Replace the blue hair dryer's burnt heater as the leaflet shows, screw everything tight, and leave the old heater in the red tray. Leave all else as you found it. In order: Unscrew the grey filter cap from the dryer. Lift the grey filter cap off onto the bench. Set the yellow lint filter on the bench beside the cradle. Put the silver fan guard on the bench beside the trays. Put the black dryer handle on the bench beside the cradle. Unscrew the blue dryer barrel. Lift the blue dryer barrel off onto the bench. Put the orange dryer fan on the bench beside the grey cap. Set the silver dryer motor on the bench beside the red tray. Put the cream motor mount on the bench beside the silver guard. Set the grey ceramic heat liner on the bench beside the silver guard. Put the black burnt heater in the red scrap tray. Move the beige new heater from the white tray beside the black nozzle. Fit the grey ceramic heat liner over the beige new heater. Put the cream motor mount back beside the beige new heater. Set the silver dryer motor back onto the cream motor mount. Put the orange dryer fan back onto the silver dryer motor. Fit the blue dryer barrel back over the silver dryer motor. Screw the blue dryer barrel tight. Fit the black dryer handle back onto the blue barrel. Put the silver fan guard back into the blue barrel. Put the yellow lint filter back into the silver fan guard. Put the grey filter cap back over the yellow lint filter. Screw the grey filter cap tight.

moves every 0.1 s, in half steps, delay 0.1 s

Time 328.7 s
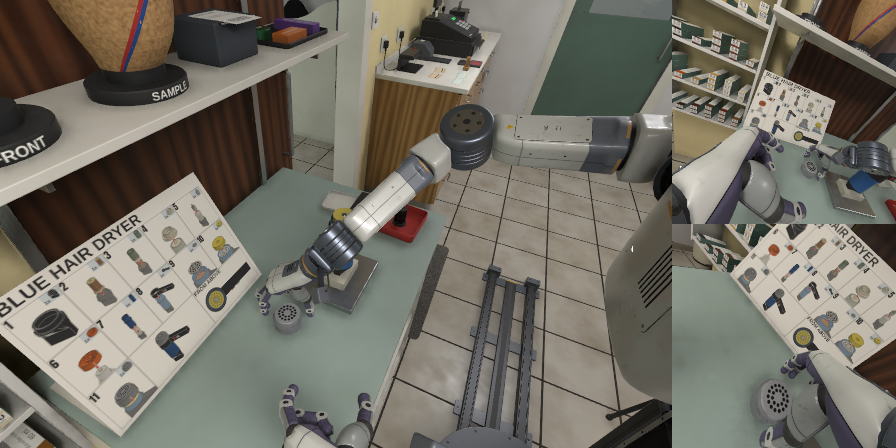C540 R478662365500600500401500510082t515497624i524594625m506594625r490541566l479539560e565575404 L501614298509550586599500490052t515499624i515408625m506457575r490460566l478461559e571584188

R500526500t500518501i499490501m500493500r500500498l500501498e504528495
R500512500501500502500t500506500i500498500m500497500r500499500l500501500
Rt500498499i500502500m501501500
Rr500500501l500500501
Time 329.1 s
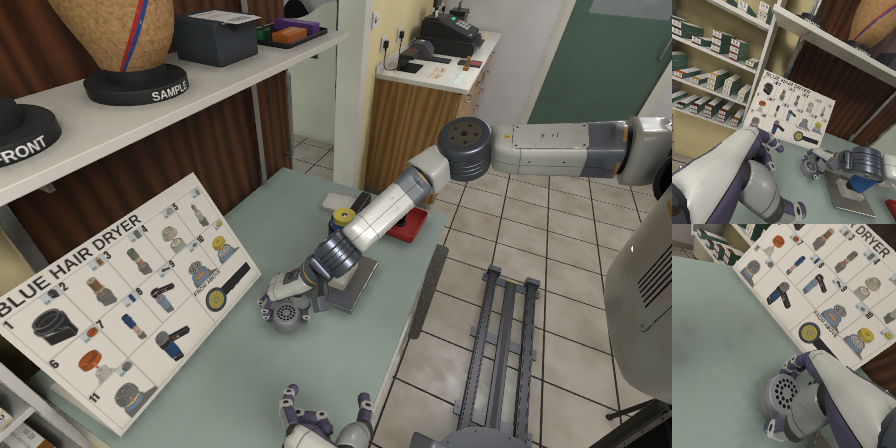C540 R478667365500600500400500510065t515509625i524589626m506589625r490540565l479540559e565581403 L501614298509550586599500490052t515499624i515408625m506457575r490460566l478461559e571584188

Rt500504500i500495500m500493500
Rt500512500i500489500m500488500
Rt500513500m500488500
Rt500499500i500494500m500499500
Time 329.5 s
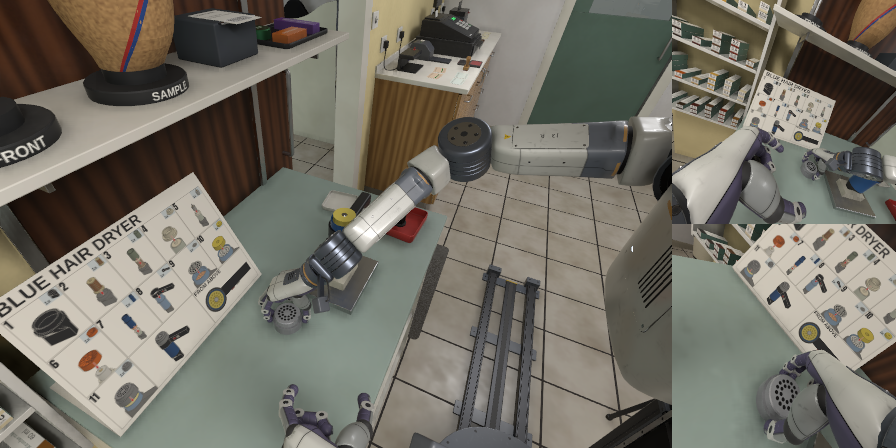C540 R478667365500600500400500510061t515509625i524585626m506585626r490540566l479539560e565581403 L501614298509550586599500490052t515499624i515408625m506457575r490460566l478461559e571584188

Rt501519498i499494499m500492498r500500499l500500499
Rt503539491i498484498m499482495r500500497l500500497
Rt505554482i498477496m499475493l501500497
Rt504551483i498476496m499475493r500500497
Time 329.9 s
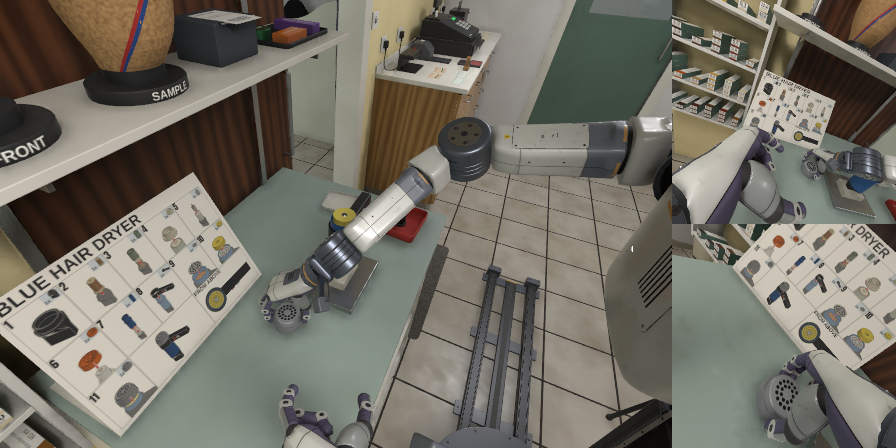C540 R478667365500600501400500510058t516511624i524584625m506584625r490540564l478540558e565581403 L501614298509550586599500490052t515499624i515408625m506457575r490460566l478461559e571584188

Rt504552481i498472494m500471491r500500497l501501498
Ri498472495l500500498
Rr500500497l500500498
Rr500500497l500500498
R500490500
